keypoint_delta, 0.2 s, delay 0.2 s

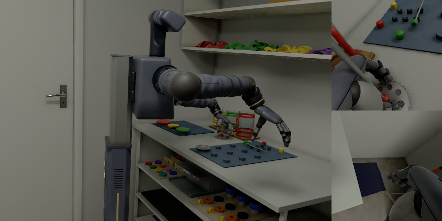R 400 325 1235, 0 100 0, 96 0 -29, 96, tips 15 -12 123, 21 106 124, 4 106 125, -13 107 122, -28 104 102. L 396 538 2134, -11 94 -32, -95 0 33, 36, tips 15 -23 124, 24 -71 125, 7 -75 126, -10 -40 66, -21 -39 60. Base. Camera 565, 1 19 98, 100 -5 0

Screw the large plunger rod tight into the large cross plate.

R500500501 L481501517531500476528500516t500500500i500500500m499503500r500500500l500500500 B500500500
